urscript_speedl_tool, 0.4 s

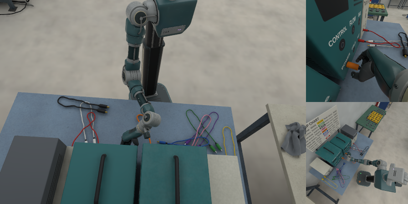R -45 1044 284, -2 83 -56, -100 1 5, 22, tips 14 21 124, 15 73 126, 6 43 70, -10 42 60, -22 41 56. Base. Camera 1108, 7 87 49, 100 -8 0

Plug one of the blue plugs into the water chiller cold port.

speedl(in_tool([-0.002, -0.001, -0.061, 0.00, 0.00, 0.00]), a=5)
rq_move(199)
set_thumb([0.000, 0.000, 0.000])
set_index([0.000, 0.000, 0.000])
set_middle([0.000, 0.003, 0.003])
set_ring([0.000, -0.005, 0.009])
set_little([-0.001, 0.000, 0.003])
set_base([0.000, 0.000, 0.000])
